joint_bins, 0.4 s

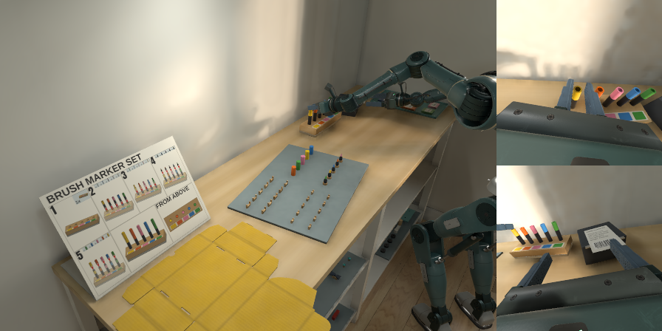R joints 80 -9 -115 47 -45 -16 -34, 654 209 108, 67 72 -18, 73 -68 0, 110. L joints 100 -3 124 89 -16 -51 65, 599 554 133, 85 36 -38, 39 -92 -1, 22. Torso joints 351. Base. Camera -836 1264 795, 82 -23 -53, -27 -96 0

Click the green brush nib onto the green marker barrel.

128 128 128 128 128 128 128 255 133 125 126 137 124 123 129 64 128 128 128 128
